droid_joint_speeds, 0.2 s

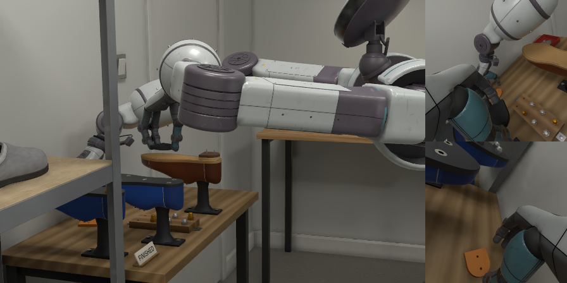R joints -48 146 59 64 133 -38 -41, 960 -210 58, 2 -1 -100, 64 77 0, 62, tips 21 17 153, 30 99 155, 6 99 155. L joints 132 29 -86 110 71 -71 52, 699 -105 260, 0 0 -100, -83 56 0, 48, tips 24 -23 153, 30 -91 155, 6 -91 154. Torso joints 330. Base. Camera 410 1650 567, 9 -98 -17, -100 -9 -1

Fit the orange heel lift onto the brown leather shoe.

[-0.01, 0.00, 0.00, -0.01, 0.01, -0.01, -0.01, 0.48, 0.000, 0.000, 0.000, 0.000, 0.000, 0.000, 0.000, 0.000, 0.000, 0.00, 0.00, 0.00, -0.01, 0.00, 0.00, 0.00, 0.72, -0.008, 0.000, 0.000, 0.000, 0.000, 0.000, -0.001, 0.000, 0.006, 0.000, 0.000, 0.000, 0.00]
